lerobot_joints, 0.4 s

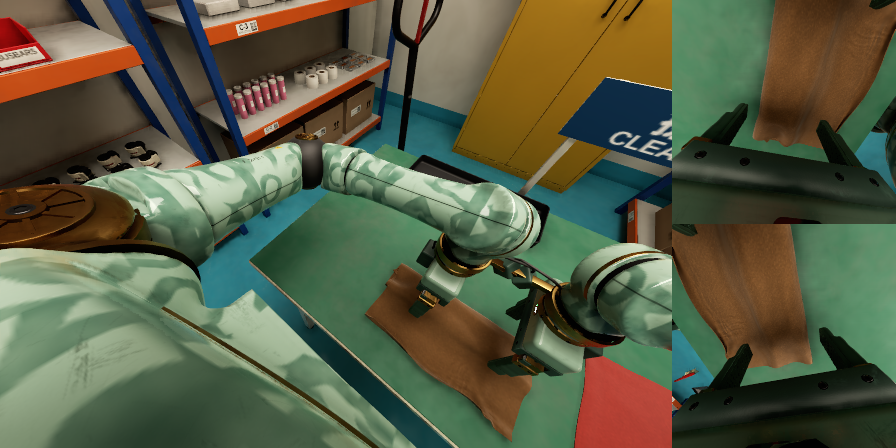R joints 91 38 -89 123 115 -110 31, 406 -125 853, 0 -1 -100, 100 0 0, 95. L joints 82 16 -80 111 117 -126 47, 403 14 851, 0 0 -100, -100 -2 0, 97. Torso joints 240. Base. Head 40 53. Camera 166 47 1266, 47 39 -80, 64 -77 0
{"right_j1.pos": 90.8, "right_j2.pos": 37.6, "right_j3.pos": -88.9, "right_j4.pos": 123.4, "right_j5.pos": 115.0, "right_j6.pos": -110.1, "right_j7.pos": 31.0, "right_grip.pos": 86, "left_j1.pos": 81.7, "left_j2.pos": 15.7, "left_j3.pos": -80.1, "left_j4.pos": 111.2, "left_j5.pos": 117.4, "left_j6.pos": -125.8, "left_j7.pos": 47.4, "left_grip.pos": 88, "t1.pos": 240.3, "forward.pos": 0.0, "left.pos": 0.0, "turn_left.pos": 0.0, "pan.pos": 39.7, "tilt.pos": 52.7}

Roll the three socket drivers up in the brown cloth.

{"right_j1.pos": 84.8, "right_j2.pos": 37.1, "right_j3.pos": -88.4, "right_j4.pos": 121.7, "right_j5.pos": 108.6, "right_j6.pos": -108.8, "right_j7.pos": 29.0, "right_grip.pos": 83, "left_j1.pos": 76.6, "left_j2.pos": 15.4, "left_j3.pos": -80.1, "left_j4.pos": 109.3, "left_j5.pos": 111.1, "left_j6.pos": -124.4, "left_j7.pos": 44.1, "left_grip.pos": 88, "t1.pos": 240.5, "forward.pos": -0.2, "left.pos": 0.0, "turn_left.pos": 0.0, "pan.pos": 39.7, "tilt.pos": 52.7}
